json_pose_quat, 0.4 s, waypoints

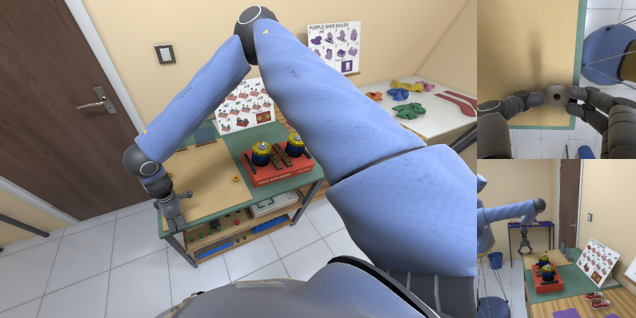R 469 164 777, 0 0 -100, -99 -13 0, 33, tips 0 -29 159, 15 27 160, -15 26 160. Head -12 47. Camera 134 -18 1452, 66 -14 -73, -21 -98 0
{"arm": {"position": [0.469, 0.164, 0.777], "rotation": [0.002, -0.751, 0.660, 0.000], "gripper": 0.033, "thumb": [0.000, -0.029, 0.159], "index": [0.015, 0.027, 0.160], "middle": [-0.015, 0.026, 0.160]}, "head": [-0.209, 0.819]}

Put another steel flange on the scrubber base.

{"arm": {"position": [0.480, 0.134, 0.825], "gripper": 0.018, "thumb": [0.000, -0.023, 0.156], "index": [0.015, 0.021, 0.158], "middle": [-0.015, 0.020, 0.158]}}
